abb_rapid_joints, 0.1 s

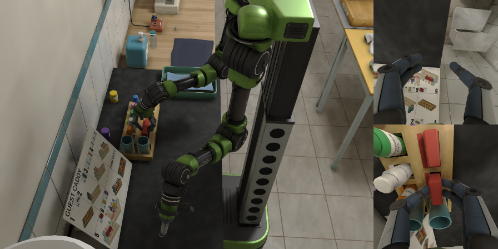R joints -37 3 94 -23 -65 -138, 465 27 81, -3 3 -100, -100 1 3, 19, tips 0 -18 145, 12 18 147, -12 18 146. L joints 53 -4 118 -16 -76 -142, 327 564 187, 18 -1 -98, 1 100 0, 55, tips 0 37 145, 12 -35 147, -12 -35 147. Torso joints 817. Base. Camera 234 1195 1416, 2 -67 -74, -100 -5 2
T_ROB_R: MoveAbsJ [-37.1,2.7,93.8,-23.5,-65.4,-138.1], vmax, fine, tool0;
T_ROB_R: g_MoveTo 19.4;
T_ROB_R: Set_thumb [0.0,-18.4,145.3];
T_ROB_R: Set_index [11.5,18.0,146.8];
T_ROB_R: Set_middle [-11.5,18.2,146.5];
T_ROB_L: MoveAbsJ [53.2,-3.8,118.0,-15.9,-76.3,-141.5], vmax, fine, tool0;
T_ROB_L: g_MoveTo 55.0;
T_ROB_L: Set_thumb [0.0,36.7,145.4];
T_ROB_L: Set_index [11.5,-35.5,146.6];
T_ROB_L: Set_middle [-11.5,-35.4,146.6];
Set_torso [816.8];
Set_base [0.0,0.0,0.0];

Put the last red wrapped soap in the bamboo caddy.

T_ROB_R: MoveAbsJ [-37.2,2.6,93.2,-23.7,-64.8,-137.7], vmax, fine, tool0;
T_ROB_R: g_MoveTo 4.7;
T_ROB_R: Set_thumb [0.0,-9.5,142.7];
T_ROB_R: Set_index [11.5,10.7,144.0];
T_ROB_R: Set_middle [-11.5,10.6,143.9];
T_ROB_L: g_MoveTo 55.6;
T_ROB_L: Set_thumb [0.0,36.5,145.4];
T_ROB_L: Set_index [11.5,-35.6,146.6];
T_ROB_L: Set_middle [-11.5,-34.9,146.7];
Set_base [0.1,0.1,0.0];
